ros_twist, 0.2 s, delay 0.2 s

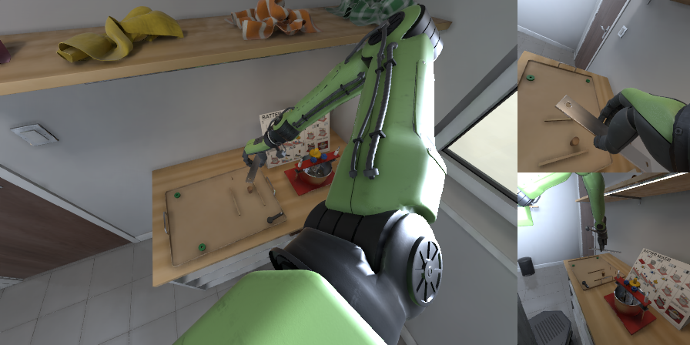R 456 -333 256, 2 -4 -100, 82 57 -1, 24, tips 16 27 124, 24 66 125, 6 66 125, -11 43 56. Base. Head -41 53. Camera 107 -49 787, 46 -40 -80, -65 -76 0

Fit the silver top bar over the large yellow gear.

twist: {linear: {x: 0.054, y: -0.169, z: -0.025}, angular: {x: -0.08, y: -0.06, z: -0.68}}
gripper: {position: 0.009}
thumb: {thumb_x: 0.000, thumb_y: 0.000, thumb_z: 0.000}
index: {index_x: 0.000, index_y: 0.000, index_z: 0.000}
middle: {middle_x: 0.000, middle_y: 0.000, middle_z: 0.000}
ring: {ring_x: 0.000, ring_y: 0.000, ring_z: 0.000}
cmd_vel: {linear: {x: 0.000, y: 0.000}, angular: {z: 0.00}}
head: {pan: 0.00, tilt: 0.00}
